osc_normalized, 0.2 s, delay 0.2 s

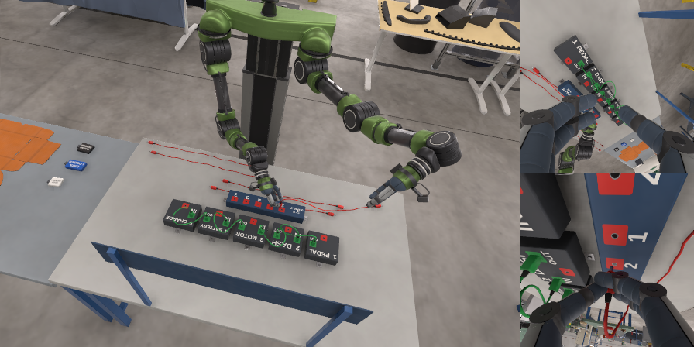R 571 214 93, 15 59 -79, -98 -3 -21, 0, tips 0 -8 142, 12 -5 141, -12 13 146. L 737 493 468, 15 -40 -90, 80 -49 35, 26, tips 0 22 146, 12 -21 147, -12 -21 147. Base. Camera 1325 208 1203, -63 -8 -78, -22 97 8

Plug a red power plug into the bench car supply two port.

[0.001, 0.003, -0.037, 0.011, 0.006, 0.000, 1.00, 0.000, 0.000, 0.000, 0.000, 0.000, 0.000, 0.000, 0.000, 0.000, 0.000, 0.000, 0.000, 0.000, 0.000, 0.000, 0.60, 0.000, 0.000, 0.000, 0.000, 0.000, 0.000, 0.000, 0.000, 0.000, 0.000, 0.000, 0.000]
